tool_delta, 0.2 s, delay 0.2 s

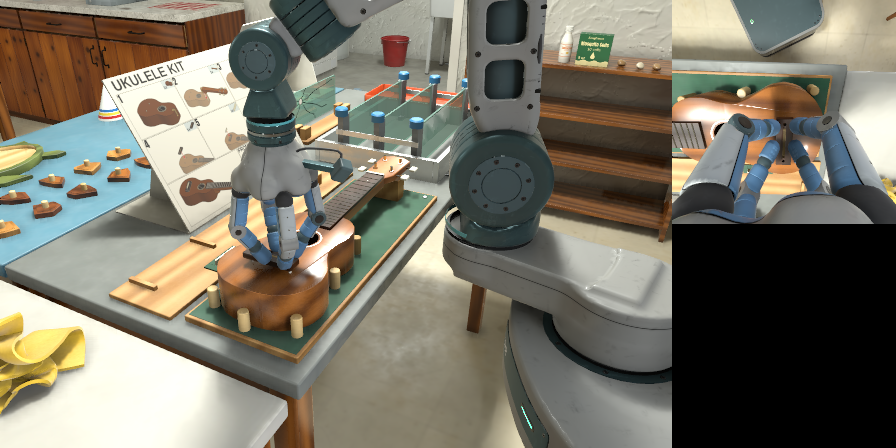R -81 397 655, 0 100 0, -95 0 -32, 22, tips 0 -20 158, 24 0 157, 0 21 159, -22 0 158. Base. Camera 495, 0 48 88, 100 1 0

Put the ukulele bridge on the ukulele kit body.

R500500507500500500485t500520489i473500485m500471482r527500484 B500500500
